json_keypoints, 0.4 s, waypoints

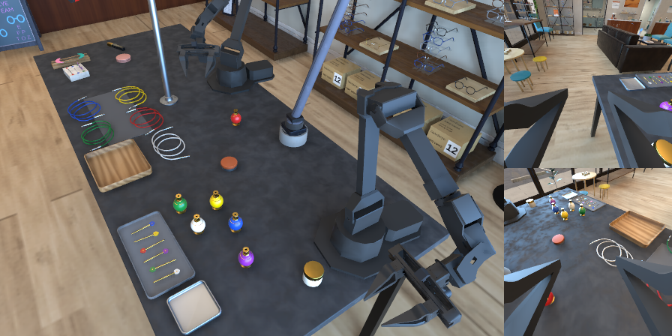R 274 -229 980, 38 72 -59, 87 -48 -3, 66. L 224 710 982, 93 0 -36, 0 -100 -1, 48. Camera 544 894 1590, -29 -68 -68, -92 39 0
{"right": {"points": [228.7, -315.5, 1050.4, 236.4, -208.6, 981.4, 311.5, -250.3, 978.7]}, "left": {"points": [111.9, 710.1, 1025.1, 223.8, 676.1, 981.8, 224.0, 744.4, 982.4]}}

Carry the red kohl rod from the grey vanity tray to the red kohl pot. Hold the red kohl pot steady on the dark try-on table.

{"right": {"points": [223.2, -314.8, 1043.5, 222.6, -215.9, 963.1, 303.4, -233.9, 986.4]}, "left": {"points": [173.5, 688.2, 1021.9, 267.1, 635.2, 961.7, 285.9, 687.1, 971.4]}}
